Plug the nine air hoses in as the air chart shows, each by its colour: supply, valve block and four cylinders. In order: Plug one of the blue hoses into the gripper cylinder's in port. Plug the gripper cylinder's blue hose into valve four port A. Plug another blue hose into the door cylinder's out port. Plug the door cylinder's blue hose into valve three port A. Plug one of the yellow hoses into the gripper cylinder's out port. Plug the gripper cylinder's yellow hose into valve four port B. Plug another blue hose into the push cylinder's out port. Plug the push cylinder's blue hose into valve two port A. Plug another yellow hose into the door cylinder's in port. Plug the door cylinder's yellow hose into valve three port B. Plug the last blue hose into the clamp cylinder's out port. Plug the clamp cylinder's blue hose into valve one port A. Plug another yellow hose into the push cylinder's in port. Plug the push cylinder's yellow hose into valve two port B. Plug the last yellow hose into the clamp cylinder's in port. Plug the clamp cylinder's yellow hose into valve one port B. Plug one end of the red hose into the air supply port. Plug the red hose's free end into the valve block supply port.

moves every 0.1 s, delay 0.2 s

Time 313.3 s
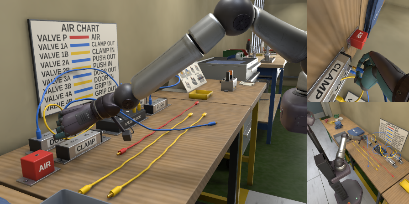C514 R432571445434544561437511423003t515534606i519559609m507546562r490544555l478542550e553489427

hold
hold
hold
hold
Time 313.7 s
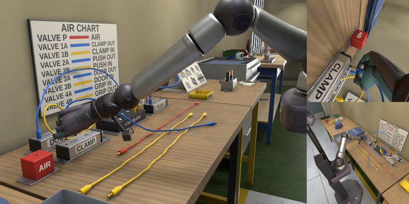C514 R432571445434544561437511423003t516534606i518559609m507546562r490544556l478542551e553489427

R501501500500500503500
R500503501499500507500
R500505501498500510500t501508496i502491495m500499501
R500506502498500511500
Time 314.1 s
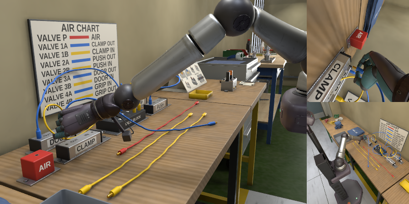C514 R432571445433543561437510423003t516534606i518559609m507546562r490544556l478542551e553489426

R500505501498500510500
R501504501499500508500
R501501501
hold
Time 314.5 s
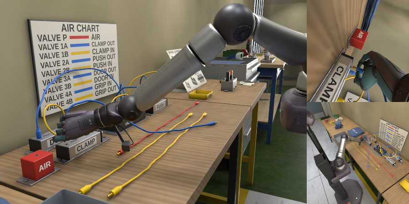C514 R431573445428536560436500423003t515534606i519559609m507545563r490544556l478542551e552494423

R501499500500500501500
hold
hold
hold
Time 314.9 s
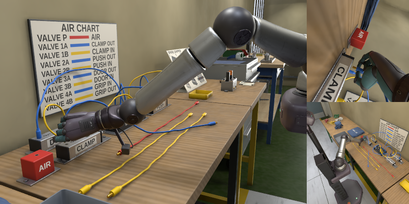C514 R431574445427534560436498423003t515534606i519559609m507545563r490544556l478542551e552496422

hold
hold
Rt500507497
hold
hold
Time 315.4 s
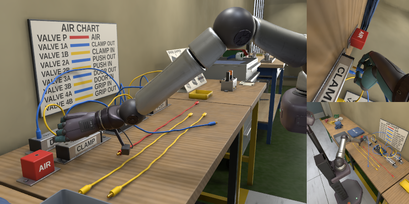C514 R431574445427534560436498423003t515534606i519559609m507545563r490544556l478542551e552497422

hold
hold
hold
hold
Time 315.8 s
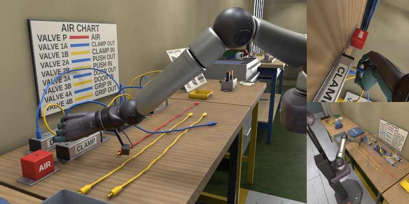C514 R431574445427534560436498423002t514534605i519559609m507545563r490544556l478542551e552497422

hold
hold
hold
hold
